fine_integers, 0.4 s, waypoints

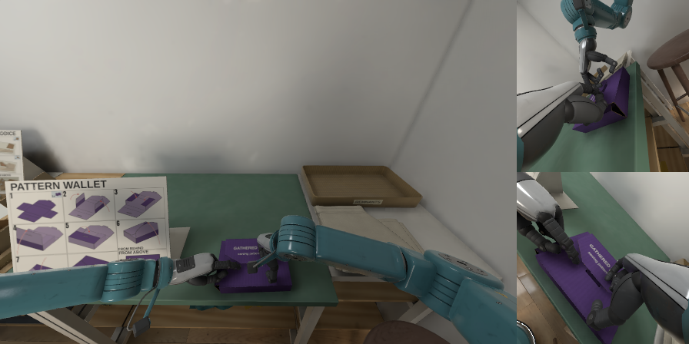R 421 -17 899, -19 5 -98, 95 27 -17, 28, tips 16 17 106, 16 77 108, 6 44 74. L 406 116 874, 19 -38 -91, -42 80 -42, 0, tips 32 -78 94, 29 -110 121, 5 -41 64. Base. Camera 158 0 1384, 84 0 -54, 1 -100 0
42090,-1714,89924,-17884,-23557,1084,2804,1627,1715,10647,1600,7679,10771,616,4360,7420,40586,11555,87415,-7079,28902,-6473,0,3231,-7842,9437,2876,-10966,12111,509,-4070,6387,0,0,0

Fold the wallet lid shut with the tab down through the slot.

42147,-1705,89160,-17876,-23531,1056,2772,1612,1732,10582,1605,7731,10675,633,4358,7356,40570,11553,87364,-7118,28854,-6505,0,3224,-7847,9442,2894,-10693,12237,507,-4071,6377,3,1,-2
